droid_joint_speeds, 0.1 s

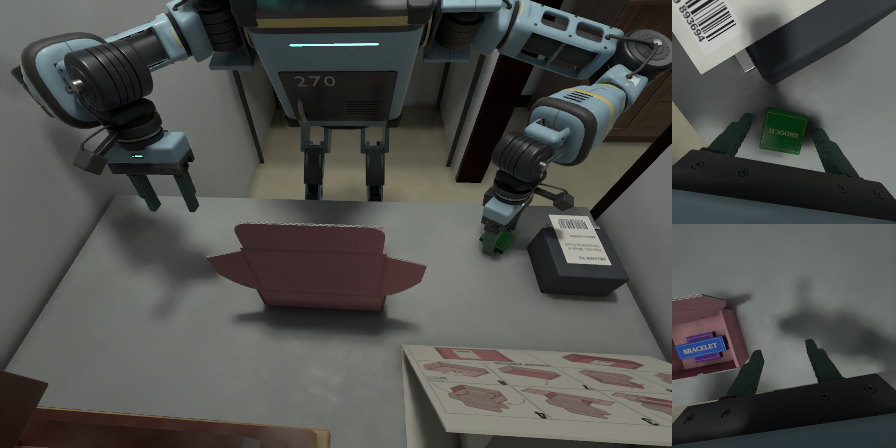R joints 109 55 -64 119 84 -104 61, 476 -260 982, 18 0 -98, 0 -100 0, 59. L joints 86 75 -75 130 61 -84 103, 393 365 796, 13 15 -98, 73 -68 0, 85. Torso joints 380. Base. Camera 814 60 1390, -60 -7 -80, -7 100 -4

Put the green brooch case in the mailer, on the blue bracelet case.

[0.00, -0.01, 0.00, -0.01, 0.00, 0.00, 0.00, 0.47, -0.01, 0.00, -0.01, -0.01, -0.01, 0.02, 0.00, 0.23, 0.000, 0.000, 0.000, 0.00]
